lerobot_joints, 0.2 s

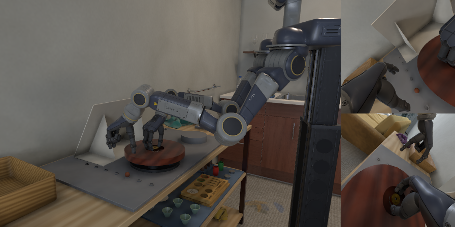R joints -29 47 5 53 18 -70 -38, 569 116 88, -1 -1 -100, 49 87 -1, 37, tips 15 21 124, 24 73 125, 6 73 125, -10 40 66, -21 39 59. L joints 37 51 -39 64 43 -70 -20, 642 300 137, 0 0 -100, -95 32 0, 92, tips 15 7 124, 24 -101 126, 6 -101 125, -10 -40 66, -22 -39 60. Torso joints 650. Base. Camera 269 1132 455, 22 -96 -20, -97 -22 1
{"right_j1.pos": -28.7, "right_j2.pos": 46.7, "right_j3.pos": 4.8, "right_j4.pos": 52.7, "right_j5.pos": 18.2, "right_j6.pos": -69.8, "right_j7.pos": -38.3, "right_grip.pos": 39, "right_thumb_x.pos": 14.8, "right_thumb_y.pos": 20.7, "right_thumb_z.pos": 124.0, "right_index_x.pos": 23.5, "right_index_y.pos": 72.7, "right_index_z.pos": 125.3, "right_middle_x.pos": 5.8, "right_middle_y.pos": 73.1, "right_middle_z.pos": 125.0, "right_ring_x.pos": -9.5, "right_ring_y.pos": 39.8, "right_ring_z.pos": 65.5, "right_little_x.pos": -21.4, "right_little_y.pos": 39.4, "right_little_z.pos": 59.3, "left_j1.pos": 36.9, "left_j2.pos": 51.2, "left_j3.pos": -39.1, "left_j4.pos": 63.7, "left_j5.pos": 43.3, "left_j6.pos": -70.5, "left_j7.pos": -20.4, "left_grip.pos": 96, "left_thumb_x.pos": 15.1, "left_thumb_y.pos": 6.6, "left_thumb_z.pos": 124.1, "left_index_x.pos": 23.8, "left_index_y.pos": -100.5, "left_index_z.pos": 125.6, "left_middle_x.pos": 6.0, "left_middle_y.pos": -100.9, "left_middle_z.pos": 125.0, "left_ring_x.pos": -10.0, "left_ring_y.pos": -40.0, "left_ring_z.pos": 65.8, "left_little_x.pos": -21.7, "left_little_y.pos": -39.3, "left_little_z.pos": 59.7, "t1.pos": 650.0, "forward.pos": 0.0, "left.pos": 0.0, "turn_left.pos": 0.0}

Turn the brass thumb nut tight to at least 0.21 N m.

{"right_j1.pos": -24.9, "right_j2.pos": 54.6, "right_j3.pos": 3.7, "right_j4.pos": 39.0, "right_j5.pos": 29.3, "right_j6.pos": -75.7, "right_j7.pos": -63.4, "right_grip.pos": 30, "right_thumb_x.pos": 14.8, "right_thumb_y.pos": 24.1, "right_thumb_z.pos": 124.0, "right_index_x.pos": 23.5, "right_index_y.pos": 67.3, "right_index_z.pos": 125.3, "right_middle_x.pos": 5.8, "right_middle_y.pos": 69.3, "right_middle_z.pos": 125.0, "right_ring_x.pos": -9.5, "right_ring_y.pos": 39.9, "right_ring_z.pos": 65.7, "right_little_x.pos": -20.9, "right_little_y.pos": 39.4, "right_little_z.pos": 58.6, "left_j1.pos": 37.0, "left_j2.pos": 51.2, "left_j3.pos": -39.1, "left_j4.pos": 63.8, "left_j5.pos": 43.3, "left_j6.pos": -70.5, "left_j7.pos": -20.3, "left_grip.pos": 97, "left_thumb_x.pos": 15.0, "left_thumb_y.pos": 6.8, "left_thumb_z.pos": 124.0, "left_index_x.pos": 23.8, "left_index_y.pos": -100.5, "left_index_z.pos": 125.6, "left_middle_x.pos": 6.0, "left_middle_y.pos": -100.6, "left_middle_z.pos": 125.0, "left_ring_x.pos": -10.0, "left_ring_y.pos": -40.7, "left_ring_z.pos": 66.1, "left_little_x.pos": -21.0, "left_little_y.pos": -39.1, "left_little_z.pos": 58.9, "t1.pos": 650.0, "forward.pos": 0.0, "left.pos": 0.0, "turn_left.pos": 0.0}
